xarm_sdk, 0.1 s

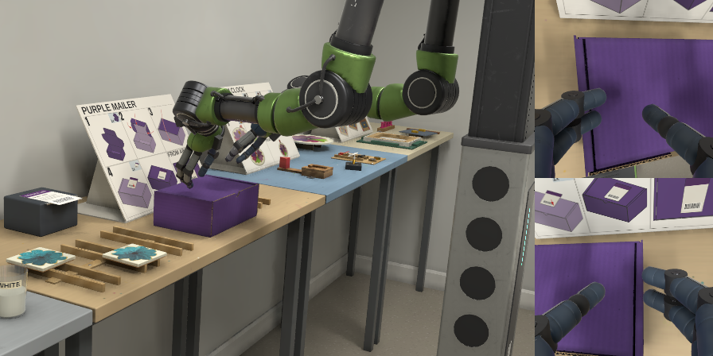R 553 -182 151, 64 14 -76, 12 -99 -9, 33, tips 0 -26 145, 12 25 146, -12 25 147. L 555 6 130, 36 -28 -89, -17 -96 23, 34, tips 0 25 145, 12 -24 147, -12 -28 147. Base. Camera -290 1416 491, 41 -88 -21, -90 -44 6
right.set_servo_cartesian([553.3, -182.2, 150.6, -173.4, -40.4, 2.6])
right.set_gripper_position(225)
right.move_thumb(0.0, -25.9, 145.5)
right.move_index(11.5, 24.6, 146.4)
right.move_middle(-11.5, 24.7, 146.7)
left.set_servo_cartesian([554.8, 5.6, 130.4, 165.5, -23.1, -4.0])
left.set_gripper_position(231)
left.move_thumb(0.0, 25.4, 145.3)
left.move_index(11.5, -24.2, 147.0)
left.move_middle(-11.5, -27.7, 147.5)
base.move(0.0, 0.0, 0.0)

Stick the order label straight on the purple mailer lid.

right.set_servo_cartesian([583.6, -195.8, 153.7, -174.2, -29.3, 0.5])
right.move_thumb(0.0, -25.6, 145.4)
right.move_index(11.5, 24.7, 147.1)
right.move_middle(-11.5, 24.7, 147.0)
left.set_servo_cartesian([544.3, 40.2, 139.8, 174.5, -26.9, -13.4])
left.set_gripper_position(224)
left.move_thumb(0.0, 25.1, 145.4)
left.move_index(11.5, -24.4, 147.0)
left.move_middle(-11.5, -24.7, 146.4)
base.move(0.0, -0.1, 0.0)
